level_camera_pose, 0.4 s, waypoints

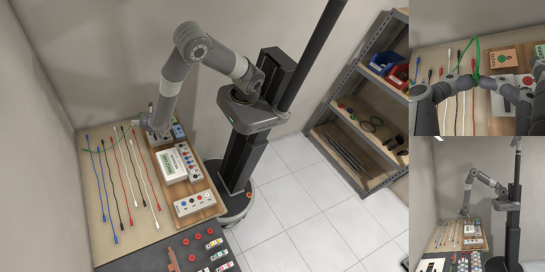R -233 935 843, -44 69 57, 89 29 34, 4, tips 0 -16 158, 30 95 177, 0 12 160, -30 95 176. Base. Camera 1952, 8 76 64, 99 -11 0
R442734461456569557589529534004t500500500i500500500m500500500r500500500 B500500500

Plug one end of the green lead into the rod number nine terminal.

R443741478485548587599500516000t500517489m500474482r500499501
